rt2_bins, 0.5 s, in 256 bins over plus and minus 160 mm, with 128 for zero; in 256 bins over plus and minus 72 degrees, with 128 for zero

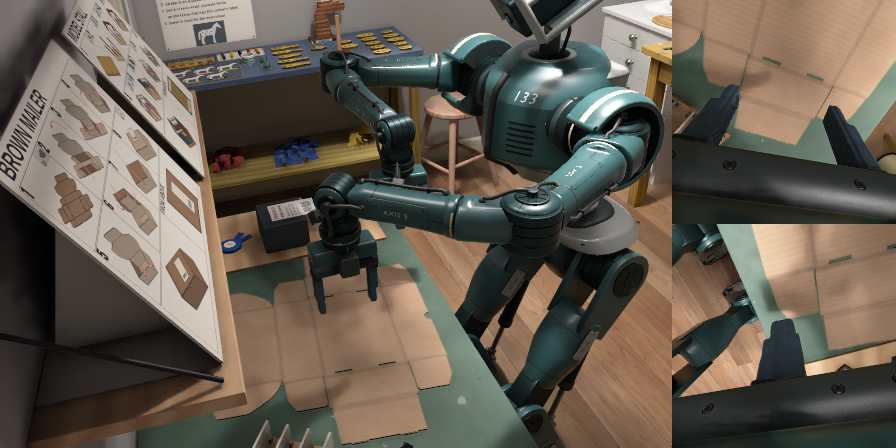R 337 -51 148, 0 0 -100, 97 -22 0, 0. L 545 160 165, 0 1 -100, -100 9 0, 82. Base. Camera 850 1035 884, -28 -81 -52, -93 37 -9

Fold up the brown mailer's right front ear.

0 128 128 128 128 128 128 254 135 138 122 128 128 117 65 128 128 128
